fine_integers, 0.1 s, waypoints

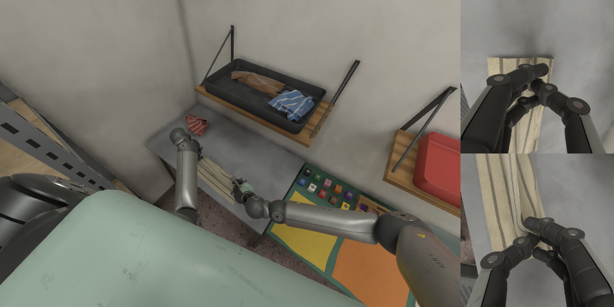R 446 127 89, 52 47 -71, 83 -46 31, 0, tips 0 -6 145, 23 -6 144, 0 10 149, -23 -1 144. L 532 389 86, 31 -5 -95, 91 -27 31, 0, tips 0 1 143, 23 4 144, 0 -13 151, -23 2 144. Base. Head 23 54. Camera 122 29 829, 53 22 -82, 39 -92 0
44596,12709,8882,-23329,-15687,-11460,0,0,-630,14495,2303,-575,14411,0,1034,14881,-2303,-127,14367,53197,38904,8608,23188,17385,3225,0,0,67,14347,2303,399,14365,0,-1329,15060,-2303,223,14378,0,0,0,3971,9499

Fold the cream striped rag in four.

43173,12979,7498,-23098,-15543,-11658,0,0,615,13870,2303,-715,14382,0,-305,14373,-2303,-158,14350,51841,39237,7200,22838,17170,3608,0,0,-947,13751,2303,464,14320,0,356,14354,-2303,189,14392,-1,1,5,3946,9482
